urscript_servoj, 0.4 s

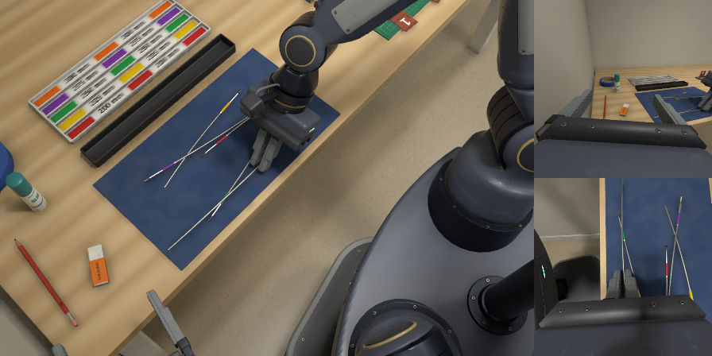R joints -25 29 -6 117 18 30 102, 395 -3 821, 7 46 -88, 99 -15 0, 7. L joints 56 9 -1 132 90 74 18, 398 336 941, 90 -43 -7, -43 -90 -7, 110. Torso joints 390. Camera 178 339 1612, 22 -37 -90, -85 -52 0
servoj([-0.4293, 0.5005, -0.1025, 2.0382, 0.3114, 0.5159, 1.7839]) # right
rq_move(238) # right
servoj([0.9705, 0.1498, -0.0261, 2.2984, 1.5715, 1.2959, 0.3172]) # left
rq_move(0) # left
set_torso([0.390])

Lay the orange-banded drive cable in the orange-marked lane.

servoj([-0.4255, 0.5068, -0.1013, 2.0379, 0.3156, 0.5094, 1.7779]) # right
rq_move(235) # right
